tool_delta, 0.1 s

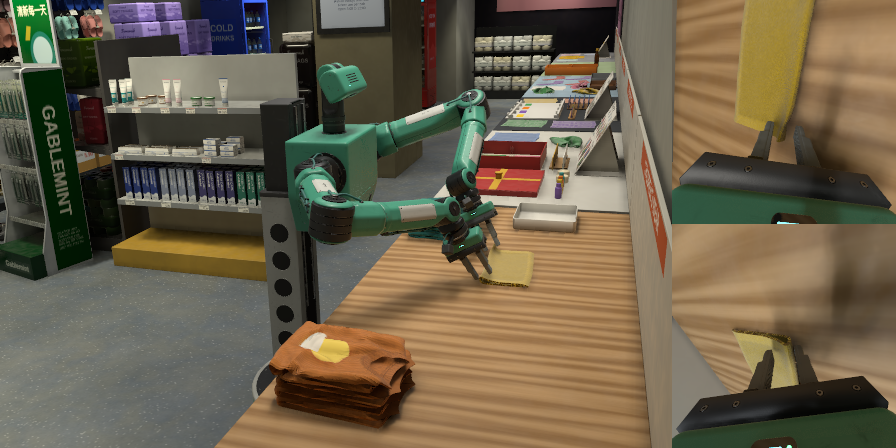R 366 696 1729, 51 86 3, -83 48 29, 30. L 435 695 1940, 38 86 -33, -83 48 29, 30. Base. Camera 727, -1 30 95, 100 5 0

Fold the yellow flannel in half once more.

R499502492500500500500 L500502480500500500500 B500500500
